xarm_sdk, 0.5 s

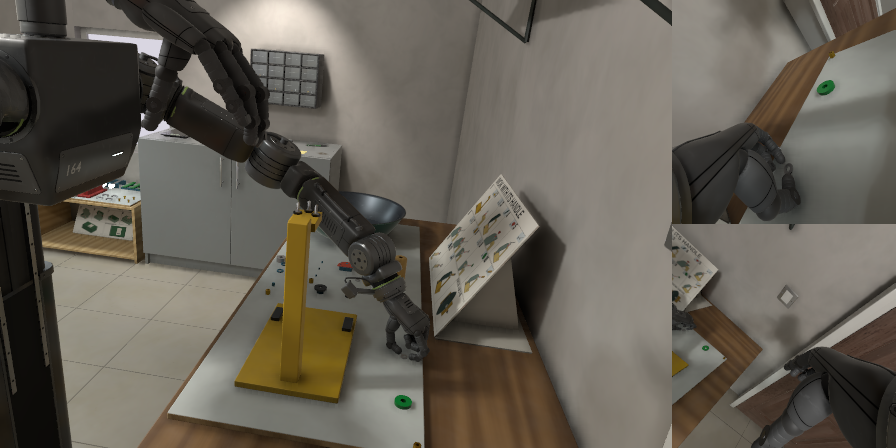R 432 -308 465, 0 0 -100, 100 0 0, 81, tips 13 -10 103, 18 89 104, 3 90 105, -11 90 102, -24 88 86. L 660 76 10, 4 -2 -100, -87 50 -5, 7, tips 14 -25 90, 15 -54 91, 5 -36 62, -8 -34 56, -18 -33 50. Base. Camera 609 -731 538, -12 94 -33, 99 15 8
right.set_servo_cartesian([432.0, -307.8, 464.6, -179.9, -0.1, 90.0])
right.set_gripper_position(850)
right.move_thumb(12.5, -10.4, 103.3)
right.move_index(17.7, 89.0, 104.3)
right.move_middle(3.3, 89.6, 105.3)
right.move_ring(-10.5, 89.9, 102.2)
right.move_little(-23.7, 87.8, 85.8)
left.set_servo_cartesian([659.5, 75.9, 9.5, -177.2, 0.1, -120.0])
left.set_gripper_position(77)
left.move_thumb(14.4, -25.2, 90.3)
left.move_index(14.9, -53.8, 91.1)
left.move_middle(5.3, -36.4, 62.2)
left.move_ring(-8.2, -33.6, 55.7)
left.move_little(-18.1, -33.0, 50.4)
base.move(0.0, 0.0, 0.0)

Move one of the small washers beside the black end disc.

right.set_servo_cartesian([432.3, -307.7, 464.5, -179.9, 0.0, 90.0])
left.set_servo_cartesian([659.5, 76.1, 8.9, -177.2, 0.0, -120.0])
left.set_gripper_position(3)
left.move_thumb(14.4, -30.2, 90.3)
left.move_index(15.0, -46.9, 91.3)
left.move_middle(5.2, -36.1, 61.4)
left.move_ring(-8.1, -33.5, 56.0)
left.move_little(-17.7, -33.7, 50.1)
base.move(0.0, 0.2, 0.0)
